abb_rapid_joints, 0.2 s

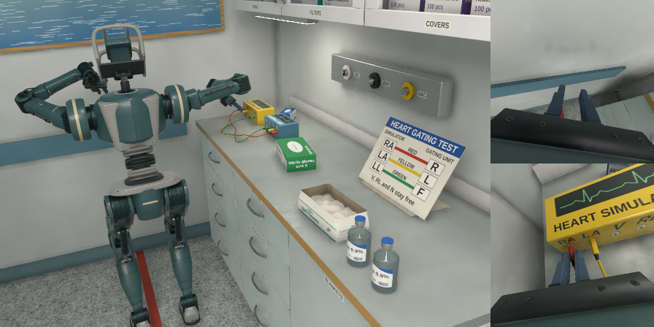R joints -2 99 -7 105 -128 89 113, 372 -629 56, 5 -70 -71, -99 4 -10, 10. L joints 101 40 -74 114 -109 77 51, 510 75 223, 66 -31 -68, -43 -90 0, 28. Torso joints 319. Base. Camera -1877 181 722, 87 -32 -39, -37 -93 -6
T_ROB_R: MoveAbsJ [-2.1,98.6,-7.0,104.8,-127.7,89.2,112.9], vmax, fine, tool0;
T_ROB_R: g_MoveTo 10.2;
T_ROB_L: MoveAbsJ [101.4,39.7,-73.9,113.7,-108.6,77.5,51.0], vmax, fine, tool0;
T_ROB_L: g_MoveTo 27.7;
Set_torso [319.0];
Set_base [0.0,0.0,0.0];

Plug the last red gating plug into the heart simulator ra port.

T_ROB_R: MoveAbsJ [-2.5,98.6,-7.2,104.0,-128.9,88.7,112.8], vmax, fine, tool0;
T_ROB_R: g_MoveTo 0.0;
T_ROB_L: MoveAbsJ [101.5,39.5,-73.9,113.6,-108.6,77.6,51.1], vmax, fine, tool0;
Set_base [-0.1,-0.3,0.0];
